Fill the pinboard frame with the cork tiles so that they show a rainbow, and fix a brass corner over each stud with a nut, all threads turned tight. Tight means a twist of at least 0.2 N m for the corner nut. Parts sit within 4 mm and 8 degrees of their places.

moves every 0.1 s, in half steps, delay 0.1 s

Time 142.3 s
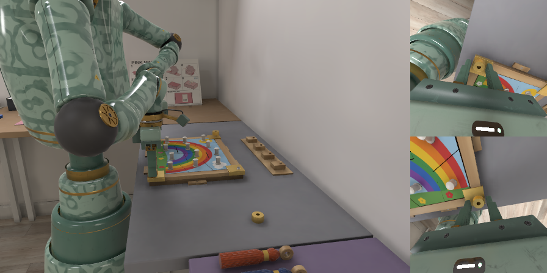C517 R461581440500600500537500407034e452530368 L448582519500600500588500547035e458503587

R500500498502384500500 L500500500502384500500
R500500498502384502500 L500500500500384500500
R500498500502386502500 L500500500500384500500
R500500500502386500500 L500498500502384500500
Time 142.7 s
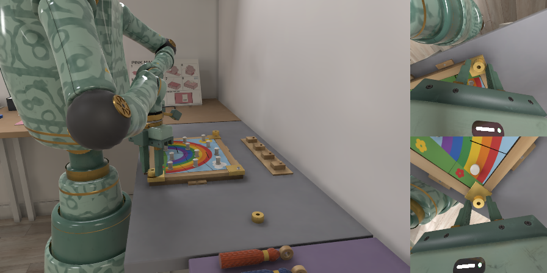C517 R461581440499600500594501465034e457526367 L448582519500600500524500597035e452507589

R500500500502384500500 L498498500502384500500
R500500500502384500500 L498500500500386500500
R500498500502384502500e516490500 L500500500500384500500
R500498500500384500500 L500500500502384500500
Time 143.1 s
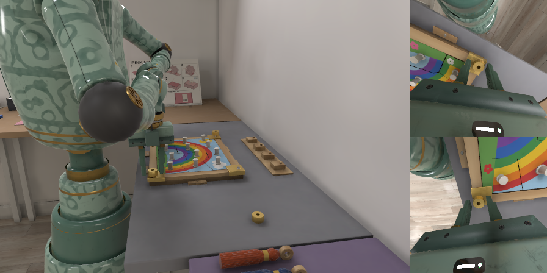C517 R461581440499600500589501545034e462524367 L448582519500600500445500583035e447511590

R498500500502384500500 L500500500502384500500
R498500500502384500500 L500500500502386500500
R500500500502384502500 L500500500500384500500
R500498500502384502500 L500500500500384500500
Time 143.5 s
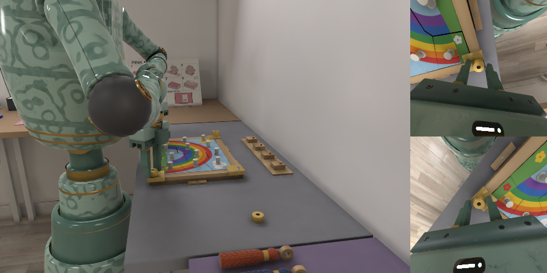C517 R461581440499600500536500593034e464522368 L448582519500600500403500525035e444514590

R500498500502384500500 L498500500500384500500
R500500498502386500500 L498498500502384500500
R500500500502386500500 L500498500502384500500
R500500500502384502500 L500500500500386500500
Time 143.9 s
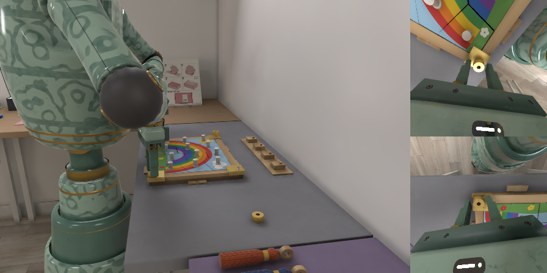C517 R461581440499600500447500585034e470518368 L448582519500600500422500437035e438518590

R500498500502384502500 L500500500500386500500
R500498500502384500500 L500500500500384500500
R498500500502384500500 L500500500500384500500
R500500500502388502500 L500500500500388500500
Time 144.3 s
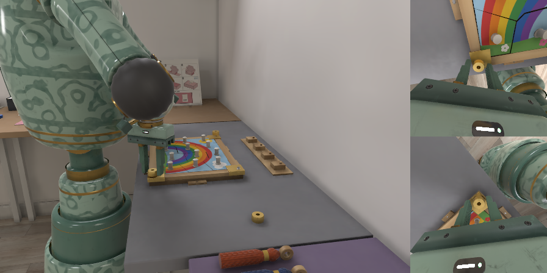C517 R462581440500600500401500517034e474515369 L448582519500600500494500400035e433521590

R500500500502408502500 L500498500500408500500
R500498500502436500466 L500498500500436500466
R498498500500486500500 L498500500500486500500
R500500500498536500500e488510496 L498500500500534500500
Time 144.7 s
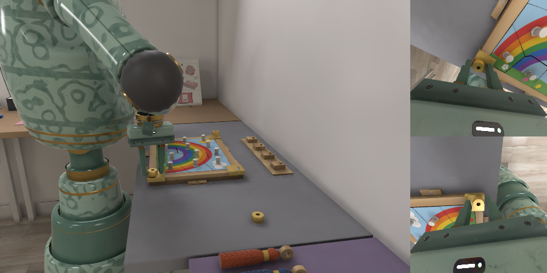C517 R462581440499600500408500461024e476513370 L448582519500600500549500413024e430523589

R500500500498578500500 L498500500500578500500
R500500500498602500500 L498500500500602500500
R500500500498614500500 L498500500500614500500
R500500500498616500500 L498500500500616500500
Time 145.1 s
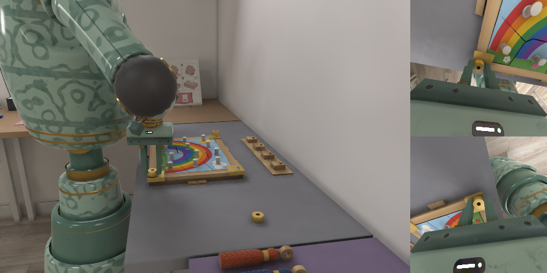C517 R461581440499600500402499517024e472516369 L448582519500600500494500400024e434521590

R500500500498616498500 L498500500498616500500
R500500500498616498500 L498500502498616500500e526482504
R500500500496616497500 L498500502498616500500
R500500500496616499500 L498500502500616500500
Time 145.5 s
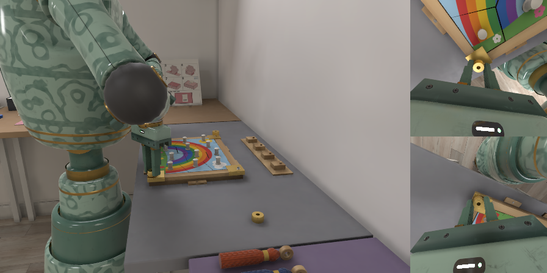C517 R461581440499600501447499585024e469519368 L448582519500600500422500437025e439518590

R500500500496616499500 L500500502500616500500
R500500500496616497500 L500500502500616500500
R500500498496616497500 L500500502500616500500
R500500498496616499500 L500500502500616498500
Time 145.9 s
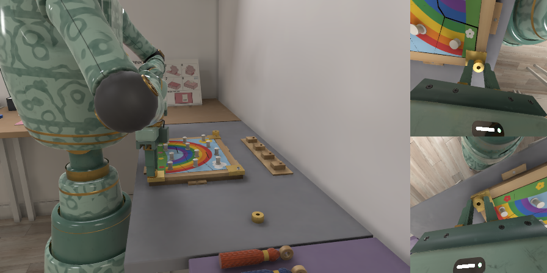C517 R461581440499600501527500596024e465522367 L448582519500600500401500515024e443515590

R500500498498616500500e474516500 L500500502500616498500
R500500498496616499500 L502500502498616498500
R500500498496616499500 L502500502498616500500
R500500498496614499500 L502500502500616498500
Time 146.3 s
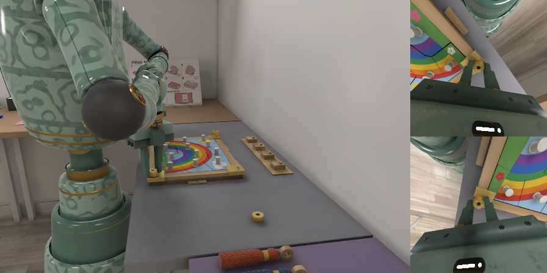C517 R461581440500600501589500545024e460525367 L448582519499600500445500583025e448511590

R500500498498614500500 L502500500500616498500e530478492
R498500498498616500500 L502500500498616498500
R498500498498616500500 L502500500498616498500
R498500498498616500500 L502500500498616500500
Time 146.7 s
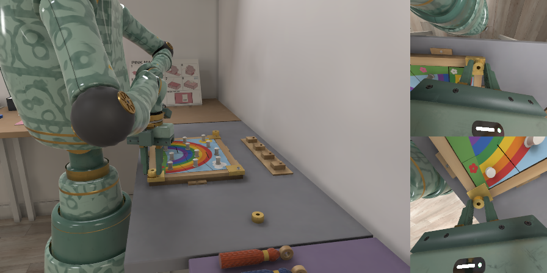C517 R462581440500600501594501465024e455527367 L448582519500600500524500597025e453507589

R498500500498616500500 L502500498498616500500
R498500500496616501500 L502500498498616498500
R498500500498616502500 L500500498498616498500
R498500500498612500500 L500500498498612500500
